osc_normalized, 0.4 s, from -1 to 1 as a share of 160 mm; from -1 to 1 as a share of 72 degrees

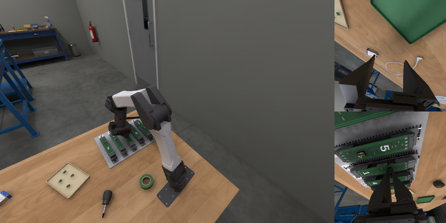R 419 -288 909, 3 25 -97, -99 13 0, 9. L 350 315 985, 40 -10 -91, -38 89 -26, 75. Camera -101 -63 1507, 53 -57 -63, -73 -68 0

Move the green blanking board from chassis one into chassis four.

[0.051, 0.003, 0.139, 0.002, -0.050, 0.000, 0.85, 0.000, 0.000, 0.000, 0.000, 0.000, 0.000, -1.00]
